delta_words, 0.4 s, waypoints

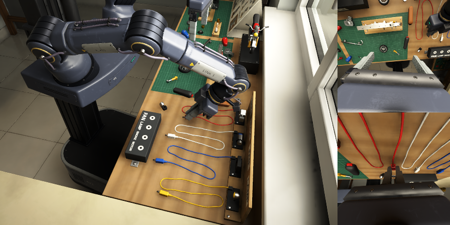R 75 696 639, -59 80 7, -9 2 -100, 11. L 106 479 853, 0 100 0, -41 0 -91, 110. Base. Camera 1486, 0 73 68, 100 0 0

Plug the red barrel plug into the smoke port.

R left 54 up 36 near 35 tipaway 1 ccw 4 tipright 26 close 11 L left 1 tipaway 0 B500500500
